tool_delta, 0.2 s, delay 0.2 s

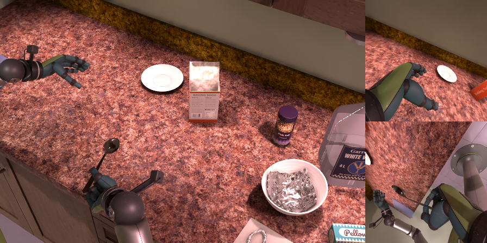R -217 844 627, -67 -2 74, 7 99 10, 0, tips 18 38 106, 19 52 108, 6 45 62, -10 43 56, -22 42 51. L -326 898 1073, 84 53 -6, -7 1 -100, 89, tips 15 5 125, 21 -98 125, 4 -99 126, -13 -99 122, -28 -98 106. Camera 1023, 1 72 69, 100 -1 0

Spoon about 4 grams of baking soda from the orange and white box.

R500500500500500500500t501509494i502491495m500500500r500499500l501499501 L499496532501505491499t500499500i500500500m500499500r500500501l500499499
